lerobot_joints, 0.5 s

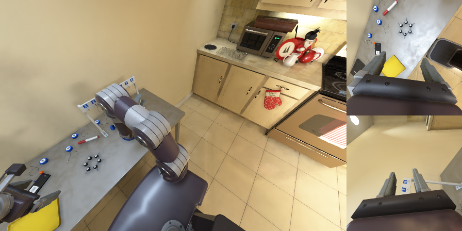R joints 3 29 35 111 66 -99 -105, 428 -413 280, 33 -93 19, -11 -23 -97, 46. L joints -2 -2 2 130 23 29 85, 403 137 296, 37 -20 -91, -92 -23 -32, 94. Torso joints 755. Base. Head -58 51. Camera -17 -65 776, 33 -53 -78, -85 -52 0
{"right_j1.pos": 3.3, "right_j2.pos": 29.1, "right_j3.pos": 34.8, "right_j4.pos": 110.9, "right_j5.pos": 66.5, "right_j6.pos": -98.7, "right_j7.pos": -105.1, "right_grip.pos": 48, "left_j1.pos": -1.6, "left_j2.pos": -2.3, "left_j3.pos": 2.3, "left_j4.pos": 129.9, "left_j5.pos": 22.8, "left_j6.pos": 29.5, "left_j7.pos": 85.3, "left_grip.pos": 100, "t1.pos": 755.5, "forward.pos": 0.0, "left.pos": 0.0, "turn_left.pos": 0.0, "pan.pos": -58.4, "tilt.pos": 51.2}

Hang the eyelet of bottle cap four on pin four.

{"right_j1.pos": 3.2, "right_j2.pos": 29.1, "right_j3.pos": 34.8, "right_j4.pos": 110.9, "right_j5.pos": 66.7, "right_j6.pos": -98.7, "right_j7.pos": -105.1, "right_grip.pos": 48, "left_j1.pos": -1.4, "left_j2.pos": -2.4, "left_j3.pos": 2.3, "left_j4.pos": 130.0, "left_j5.pos": 23.1, "left_j6.pos": 29.5, "left_j7.pos": 84.8, "left_grip.pos": 100, "t1.pos": 755.5, "forward.pos": 4.2, "left.pos": -19.3, "turn_left.pos": -9.3, "pan.pos": -58.4, "tilt.pos": 51.2}
